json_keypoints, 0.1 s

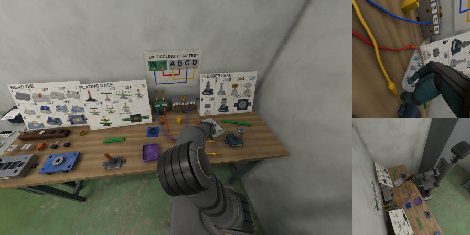R 429 -24 60, -7 -51 -86, 99 9 -14, 13, tips 13 21 104, 13 57 105, 5 36 62. Base. Head 3 47. Camera 19 164 660, 68 4 -74, 6 -100 0
{"arm": {"points": [438.2, 36.4, 162.8, 413.2, -25.8, 62.0, 445.5, -23.0, 57.6], "thumb": [12.7, 21.5, 104.3], "index": [12.8, 57.3, 105.2], "middle": [5.1, 36.1, 62.3]}, "base": [0.0, 0.0, 0.000], "head": [0.060, 0.827]}

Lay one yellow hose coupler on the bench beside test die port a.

{"arm": {"points": [440.3, 37.4, 159.5, 413.7, -25.0, 59.2, 445.7, -22.3, 54.2], "index": [12.7, 57.0, 105.2], "middle": [5.0, 36.2, 62.5]}}
